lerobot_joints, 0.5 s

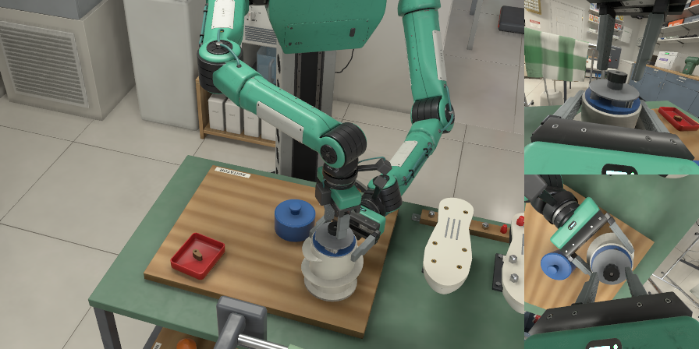R joints 88 13 -89 49 -92 89 114, 780 -114 205, 0 0 -100, 98 22 0, 50. L joints 39 4 -45 66 97 -10 112, 777 -111 142, 68 -74 0, -74 -68 0, 98. Torso joints 656. Base. Camera 1753 -401 1184, -76 10 -64, 14 99 -1
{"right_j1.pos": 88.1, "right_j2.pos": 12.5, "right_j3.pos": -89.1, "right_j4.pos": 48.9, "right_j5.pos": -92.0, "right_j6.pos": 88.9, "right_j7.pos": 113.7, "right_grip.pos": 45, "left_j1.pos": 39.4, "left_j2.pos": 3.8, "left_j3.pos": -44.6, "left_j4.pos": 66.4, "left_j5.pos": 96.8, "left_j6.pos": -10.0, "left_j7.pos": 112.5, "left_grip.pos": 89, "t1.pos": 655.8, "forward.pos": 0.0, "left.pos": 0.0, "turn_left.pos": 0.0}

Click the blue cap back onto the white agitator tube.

{"right_j1.pos": 89.7, "right_j2.pos": 24.1, "right_j3.pos": -90.7, "right_j4.pos": 72.0, "right_j5.pos": -90.2, "right_j6.pos": 89.0, "right_j7.pos": 125.3, "right_grip.pos": 45, "left_j1.pos": 39.9, "left_j2.pos": 4.2, "left_j3.pos": -45.6, "left_j4.pos": 66.2, "left_j5.pos": 96.1, "left_j6.pos": -9.6, "left_j7.pos": 113.8, "left_grip.pos": 73, "t1.pos": 654.8, "forward.pos": 0.0, "left.pos": 0.0, "turn_left.pos": 0.0}
